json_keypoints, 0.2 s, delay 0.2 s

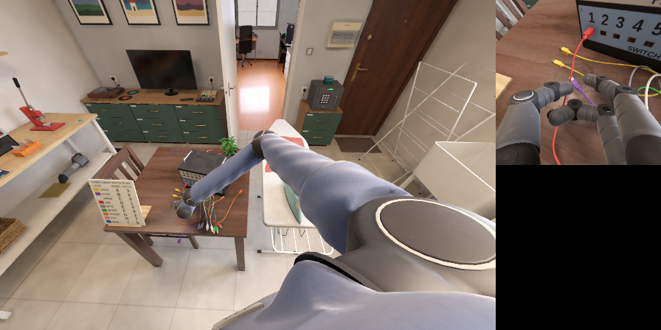R 884 -55 803, 75 -6 -66, -27 -94 -22, 0, tips 0 -20 169, 15 17 178, -15 -25 119. Base. Camera 128 -49 1730, 61 -39 -69, -54 -84 0
{"arm": {"points": [793.8, -47.0, 882.3, 886.6, -45.3, 805.6, 881.1, -64.0, 801.1], "thumb": [0.0, -20.0, 168.9], "index": [15.2, 16.8, 178.1], "middle": [-15.2, -25.3, 119.2]}, "base": [0.0, 0.0, 0.000]}

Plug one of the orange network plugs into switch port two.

{"arm": {"points": [773.3, -54.1, 847.2, 865.9, -53.2, 770.3, 860.2, -71.9, 765.9], "thumb": [0.0, -19.9, 168.9], "index": [15.2, 16.8, 178.5], "middle": [-15.2, -25.3, 119.0]}, "base": [0.0, -0.1, 0.000]}
